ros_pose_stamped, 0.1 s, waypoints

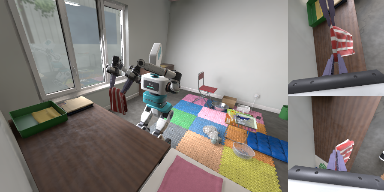R 582 -116 1107, 48 26 -84, -86 0 -50, 5. L 582 34 1107, 49 -26 -83, -86 0 -50, 15. Base. Camera 1193 696 1478, -73 -55 -41, -61 79 3
right_pose: {position: {x: 0.5822, y: -0.1161, z: 1.1070}, orientation: {x: -0.702, y: 0.652, z: -0.092, w: 0.272}}
right_gripper: {position: 0.0051}
left_pose: {position: {x: 0.5823, y: 0.0344, z: 1.1072}, orientation: {x: -0.652, y: 0.701, z: -0.273, w: 0.092}}
left_gripper: {position: 0.0146}
base: {forward: 0.0000, left: 0.0000, turn_left: 0.000}

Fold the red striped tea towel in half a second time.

right_pose: {position: {x: 0.6265, y: -0.1166, z: 1.0852}, orientation: {x: -0.699, y: 0.645, z: -0.108, w: 0.288}}
right_gripper: {position: 0.0049}
left_pose: {position: {x: 0.6267, y: 0.0345, z: 1.0859}, orientation: {x: -0.646, y: 0.699, z: -0.287, w: 0.109}}
left_gripper: {position: 0.0099}
base: {forward: 0.0006, left: 0.0000, turn_left: 0.000}
